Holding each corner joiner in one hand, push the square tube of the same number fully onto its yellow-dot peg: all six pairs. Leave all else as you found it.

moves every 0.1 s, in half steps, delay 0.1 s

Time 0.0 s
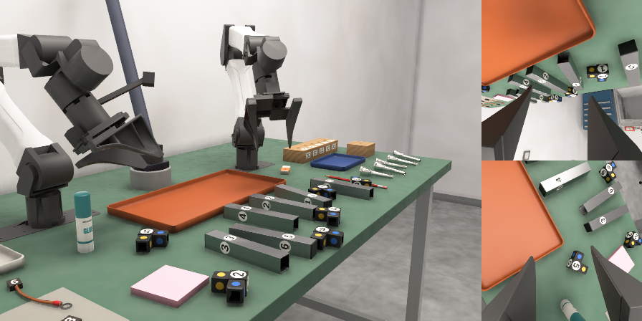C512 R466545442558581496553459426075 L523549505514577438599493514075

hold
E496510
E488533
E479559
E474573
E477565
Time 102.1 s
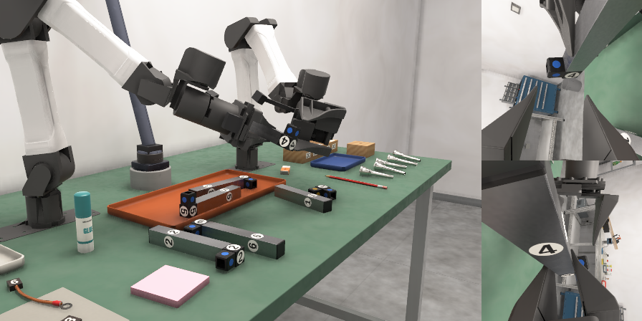C512 R521537465587544522542410514024 L533536470501523403481596522063

R508536431432488531500 L502524522533516446500
R504544436432486531500 L498524520538518440500
R503550441430486532500 L499526524541518437500
R503558435430486532500 L493526526544522437500
R505560431430486532500 L492530528546524436500
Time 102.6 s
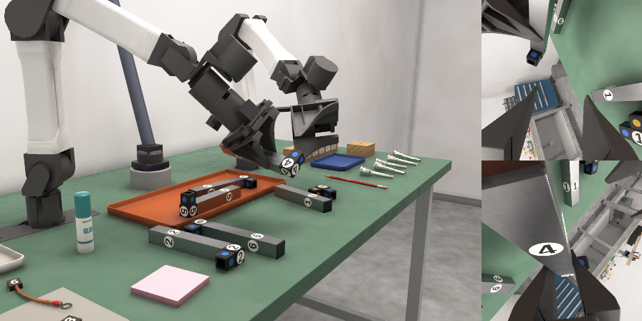C512 R520549452571570501558441557024 L533544476504549413523584549063

R505564434432486531500 L495534528546524436500
R505568441436486530500 L495540528547522438500
R504574452445488525500 L499538527547522438500
R504574461459490519500 L499536524547522438500
R509560467475496511500 L502530522542520441500
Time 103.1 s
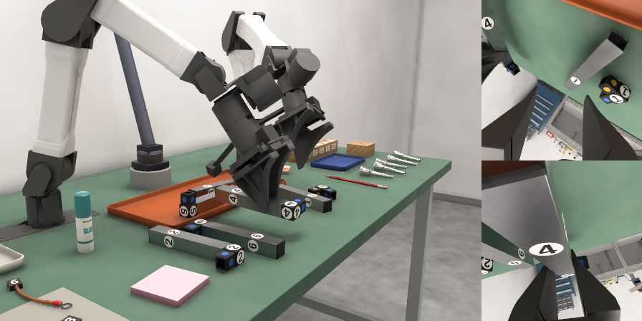C512 R519568437552579467559495581024 L532555483524574438568533565063

R506550469 L501524520536518449500
R503538482494500502500 L502514514526514463500
R500530487 L501506507516510476500
L501500502510506487500
hold
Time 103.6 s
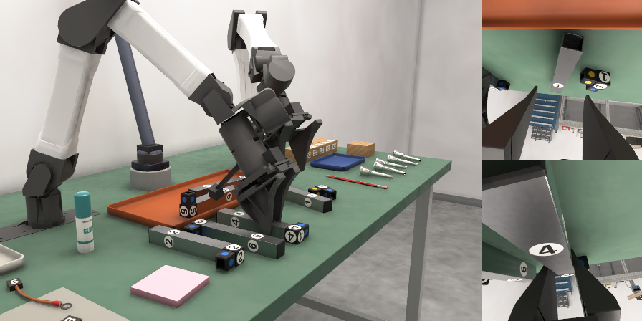C512 R520575434550579464558500581024 L532559487539577449579500562063

hold
R501508494499500498515
R503502497 L500496500
R507486499500500497500 L493498511500500500500
R513466503 L485498523500498500500
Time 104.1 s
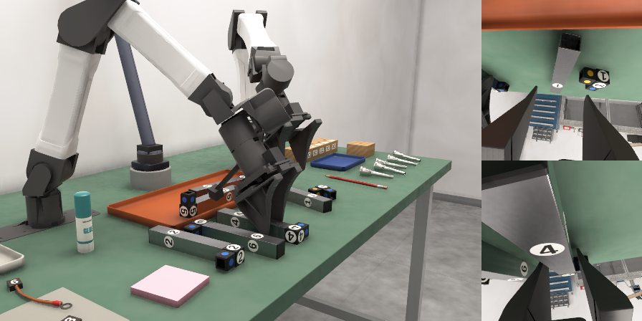C512 R520574434550578464558500581039 L532559487540577450579500562063

R514446507502498496500 L472500539
R518430509502496496500 L462502555
R525432524502488499500 L453506568503500500500
R538442539503478503500 L451506572
R558452561502462506500 L457506564
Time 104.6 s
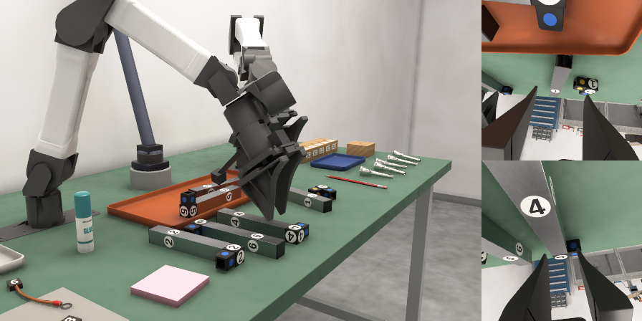C512 R522565436550580466555501584039 L524558497539577449579501562063

R575466578502450509524 L470504551500500500500
R582486596502442512500 L483504533
R577500608503436513500 L491504520
R575504618502430512500
R568504623502428509500
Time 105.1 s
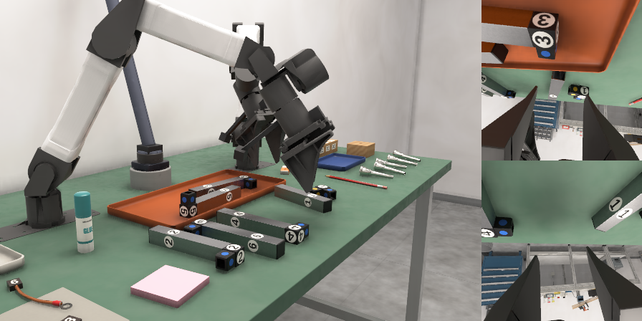C512 R540558456556583491516500599063 L519558504539577449579501562063

R562508631501426504500
R549516634501426502500
R531522625501432502500
R517526608501440502500
R506524579501456502500
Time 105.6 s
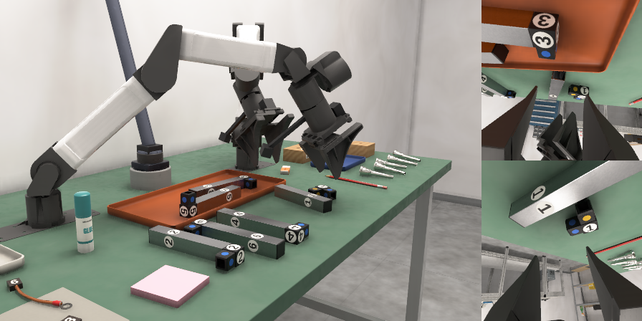C512 R553559486551582524457500590063 L519558504539577449579501561063

R499520552501470502500
R497514531500482503500
hold
hold
hold
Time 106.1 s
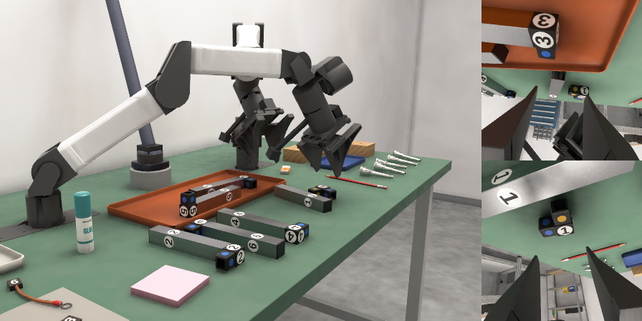C512 R554560493548582531446500584063 L519558504539577449579501562063

R503510497502500499500 L499504506
R509518492505502496500 L500502503
R507560496504502502500
R506588498502502506500
R508576504
R506556508501500502460
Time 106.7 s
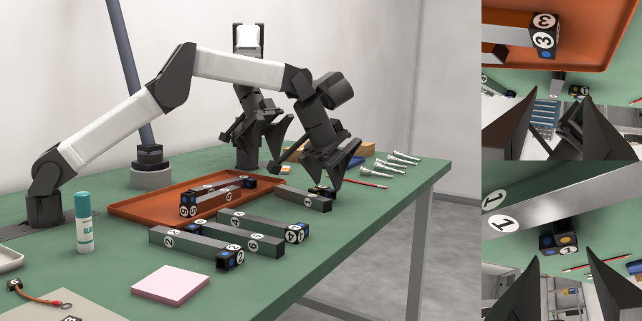C512 R555571492547582531447498585063 L518558504539577449579501561063

R498540504501500504460
R496536501499500506460
R493536501499500506490
R493534501501500507490
R491536502501500507490
hold
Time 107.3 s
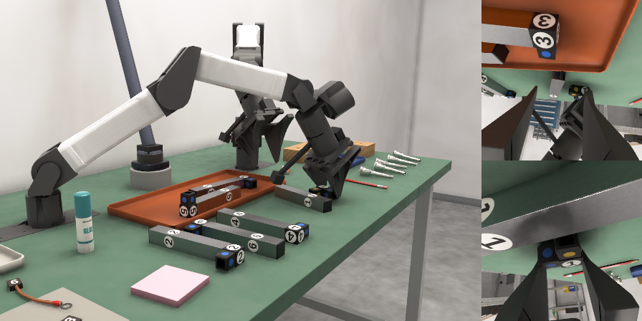C512 R557573493549581532447499585046 L518558504539577449579501561063

R492536499
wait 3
R499492496500500500500 L508496501496496501478
R504452492502500493500 L518488503490492503500
R501428492 L532474507480484504500
R501412489504498489500 L546464514473478505500
R508398491506492479500 L551456520467476504500
R516388492510484468500 L548456523467476504500
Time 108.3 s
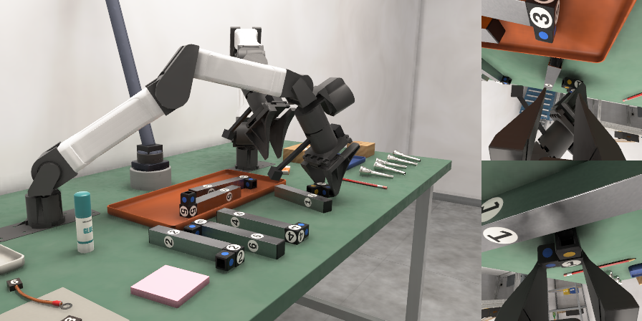C512 R555569492548582532447499585046 L524553505542571444573510568041

R520390493511474457500 L535466520473480502500
R518400493510468447500 L524478516483486501500
R502412490507462437500
R484418487503460432500 L504500505496496501500
R462418482499460428500
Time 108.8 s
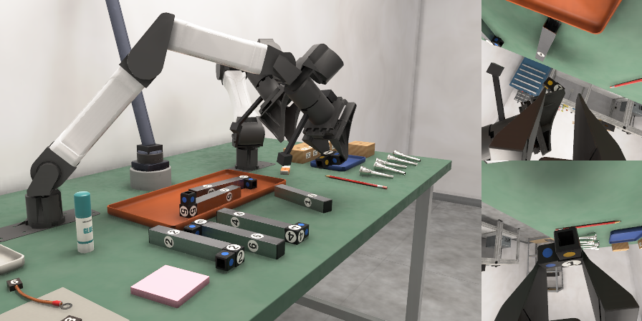C512 R559549490564560548433513573046 L532545509550561438563524574041

R444414479495462426500 L500504500500500500500
R423414476494464424500 L499498490503504500500
R406418477491468424500 L499496477504508499500
R387428480488470424500 L498496457509512498500
R374440483484474425500 L500504438515516496500
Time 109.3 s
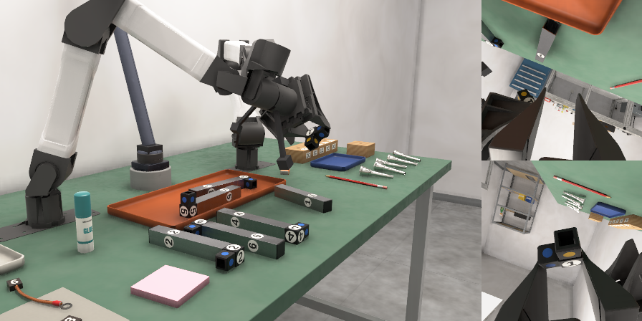C512 R543532485571519568437559550046 L531546508548563439564522573041

R368452488482476429500 L499520420522522495500
R367460491483480433500 L499536412527526495500
R374468493484484440500 L500546416527524495500
R388474494486488449500 L501542429522520495500
R417482497489490462500 L498532447516516497500
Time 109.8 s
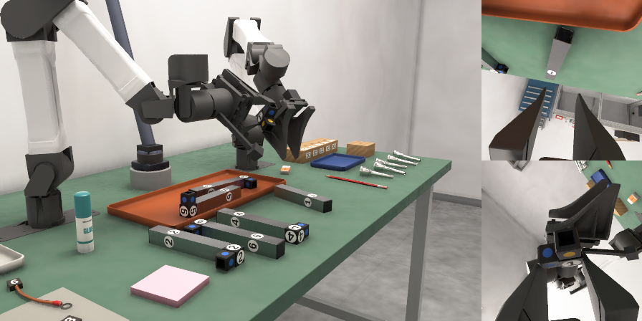C512 R517524483563496577465587534046 L532553492541572445575508566041

R443486498491494474500 L496522464512512498500
R469490497494496484500 L496510477
hold
R492492496
hold
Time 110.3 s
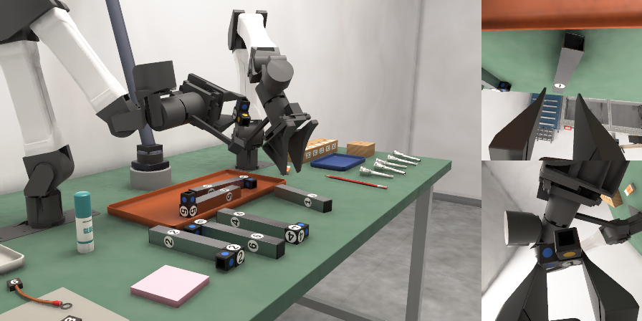C512 R505523482558490581478594528046 L532559486539577449579501561041

L498496491
R497492500 L502508493500502500500
R498492501499500496500 L506524498502500499500
L507542496503500500500
L507556499
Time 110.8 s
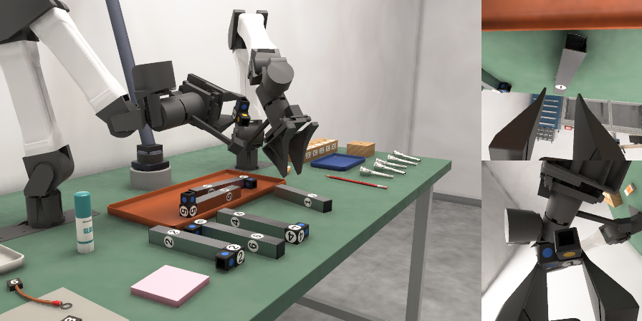C512 R505523482558490581478594528046 L532561485539576448579501561041

L510562499
L508560501
L508546501
L506532501
hold
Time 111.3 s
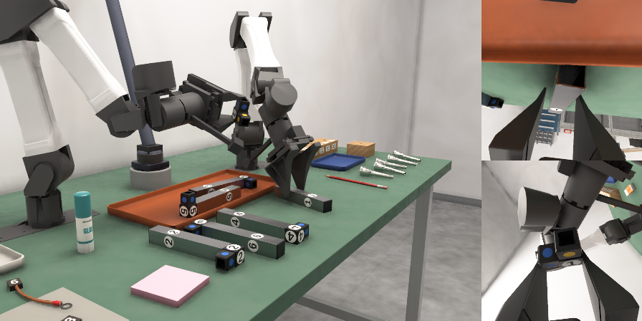C512 R505523482558490581478594528046 L534571484539577449579501561041

hold
L499510506503500500500
L499512506503500500460
hold
hold
L501510504
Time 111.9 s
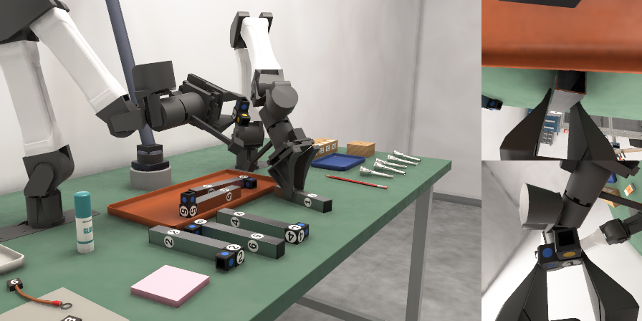C512 R505523482558490581478594528046 L534572484539577449579500562025

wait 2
R498498507496498493500 L502488496499500498500
R499504514493496488500 L502468490496500498500
R500508516485496479500 L504448489
R500510516476496471500 L504430486491498502500
R503502513472496463500 L499416477484500508500
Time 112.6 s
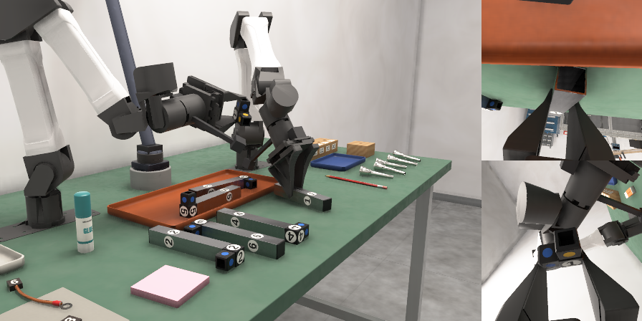C512 R505523484557490582484596523046 L534570484539578450579500561025

R505494512472494461500 L493412470477502519500
R506492510479494465500 L487412456470504533500
R505488509485496473500 L482416444462506545500
R504486507492498481500 L475422435456510557500
L471428431456512563500
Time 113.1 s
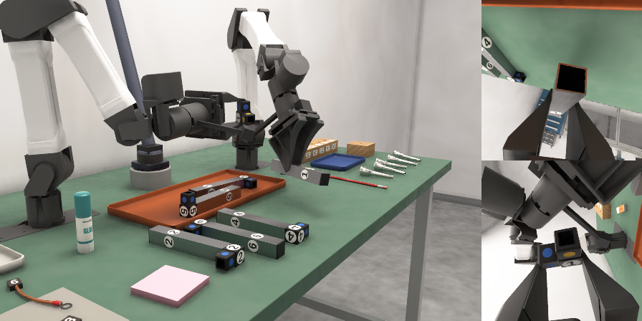C512 R506525486553493585505600505046 L531555478522575438578524557025

L471426425453514565500
L473428427453514565500
L473434434456512566500
L474440441460512565500
L475444448462512560500
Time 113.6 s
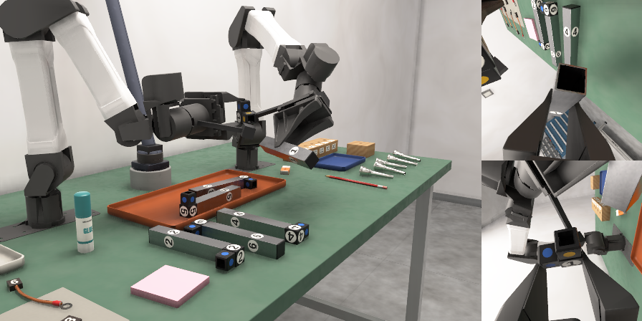C512 R506525486553493585508600504046 L523539462477547415552580530025

L477452457465514555500
L472462469473514549500
L468470480478516542500
L469478497483514533500
L469484510486512524500
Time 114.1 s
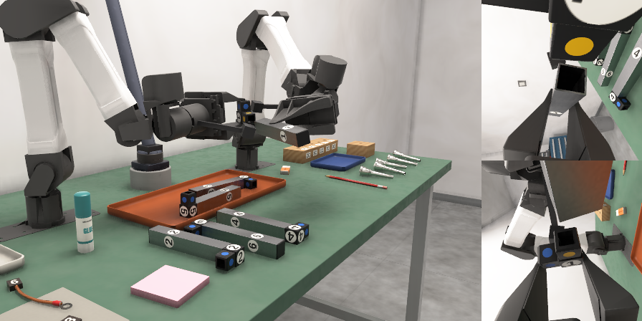C512 R506525486553493585508600504046 L517529453457511410517598504025

L473486520490508513500
L480486522492506506500
L486490517
hold
hold
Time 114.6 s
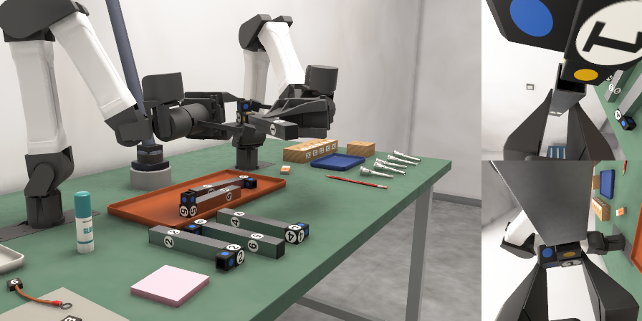C512 R506525486553493585508600504046 L514528456453504412509600499025

hold
R503490495499498496500 L498484501496498498500
R504492486502498499500 L500484497497496500500
R504494483502500499500 L496486501497500500500
R507492481502502499500 L490484506496506501500
R509492482500506497500 L488484507
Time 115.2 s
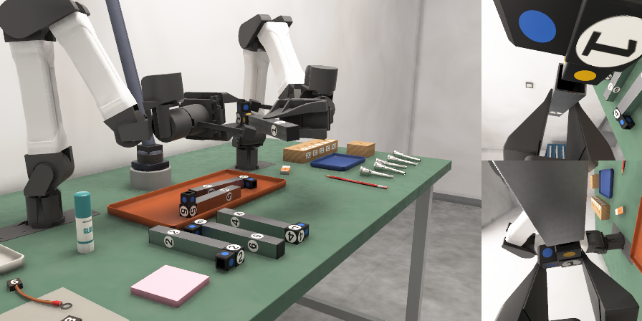C512 R506525483553493585506600504046 L514527456454504411508600500025

R511490485500506497500 L488484507496506498500
R511490488500506497500 L491488508496506498500
R510490487502506499500 L489488509496508498500
R514490483503508497500 L486488509495508497500
R518488477502512496500 L483490511496510498500
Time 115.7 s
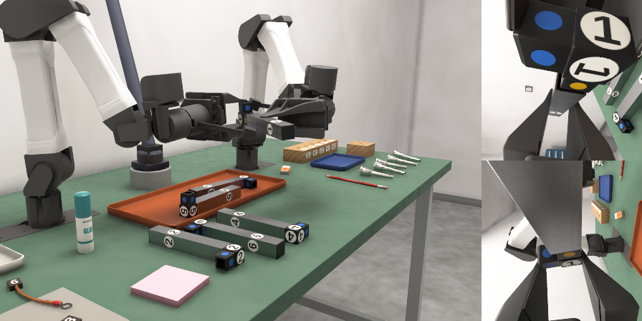C512 R508525481555493583506600505046 L513527457451504413508600500025

R523488468502518496500 L477490516496514498500
R527488457502522496500 L471490522497518500500
R528488456502524496500
L472490523497518500500
R528486456
hold
R526488460502522496500 L473490520
R515490477499510493500 L486490509496508498500
R502492496496500493500 L499490496496498495500
R500492497496498493500 L501488494
R503492495496502493500 L496488498495502497500
R511492485499508496500 L488484507495508497500
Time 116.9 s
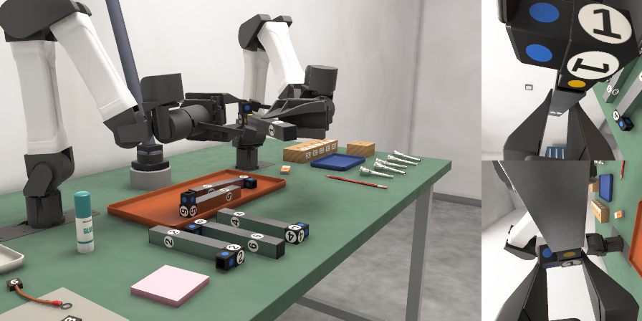C512 R507525481554493584507600504046 L513528456453504412509600500025

R518494477502512499500 L482484513494512499500
R521494469502516499500 L477484516496514501500
R525492461502520499500 L473486520497518503500
R526492460503522500500 L471488522498520501500
hold
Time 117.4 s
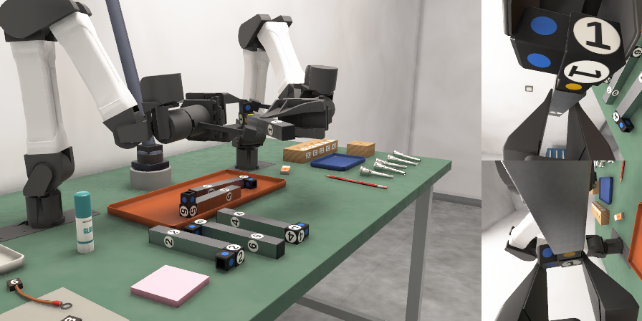C512 R508525480556493583508600503046 L513527457451504413508600500025

hold
hold
R539492434503536497500 L454484541498532501500
R555492400505554496500 L433482564500548503500
R567490361505572496500 L415484592502560506500
R574488326505590496500 L401490616503572510500
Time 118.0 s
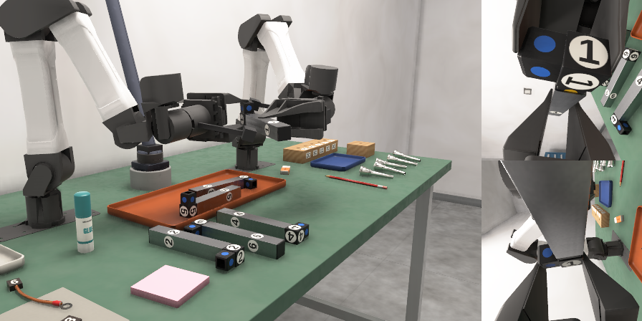C512 R509525478558493581508600503046 L511527458448504414508600500025

R580488290507606496500 L388494640507586515500
R585490262507618496500 L376500658514596520500
R583488259507618496500 L377502655
R581490260507618496500 L378504654516592516500
L375506659514594514500
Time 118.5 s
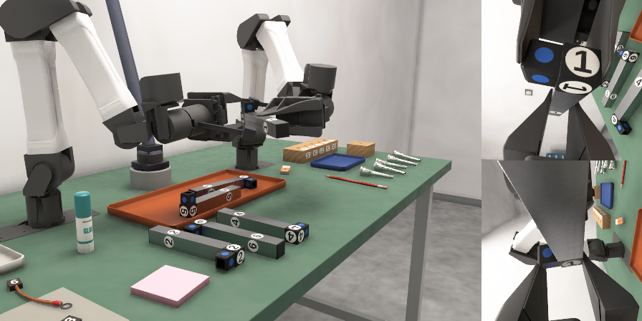C512 R510525477560493579508600503046 L510526460447502415506600499025

R580490274507612496500 L379510655514594514500
R564496345506580498500 L412514604511568509500
R541500424504542499500 L453514547507536505500
R508506488500508500500 L491510508503508500500
R478510539498482501500 L522504482499488498500
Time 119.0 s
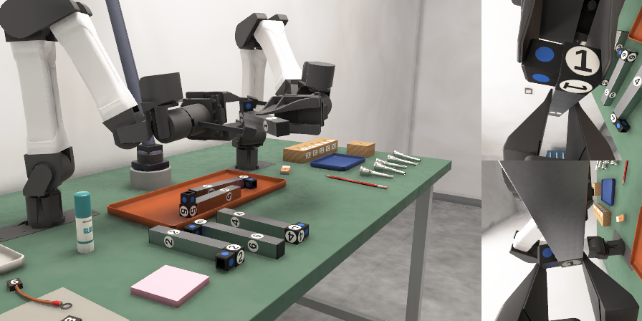C512 R508525479557492582509600504046 L511525460450503414509600498025

R474512547498478501500 L526500478497484500500
R475512545 L522498479497486500500
hold
R476512540497480503500
hold
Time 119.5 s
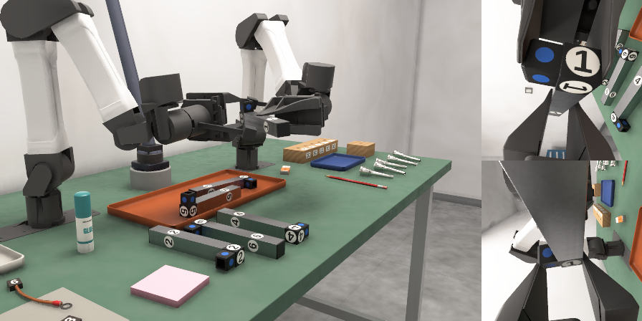C512 R508525480555491583510599504046 L512527459452505412510599500025

hold
R490508519498490501500 L508488491494494499500
R501506502500500500517 L496486498497500500500
R503506500 L496486501497500500500
R501506502501500502500
hold
R497502500
